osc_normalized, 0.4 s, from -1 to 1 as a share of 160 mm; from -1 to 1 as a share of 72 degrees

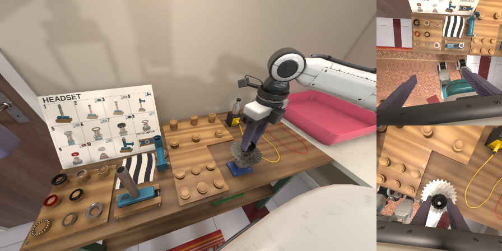R 316 -371 139, 0 0 -100, 5 -100 0, 42. L 304 153 385, 0 0 -100, 0 -100 0, 128. Base. Camera 146 -39 474, 68 -35 -64, -46 -89 0

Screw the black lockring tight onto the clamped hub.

[-0.002, 0.003, 0.005, 0.003, -0.003, -0.664, 0.51, 0.000, 0.000, 0.000, 0.000, 0.000, 0.000, -1.00, 0.000, 0.000, 0.000]
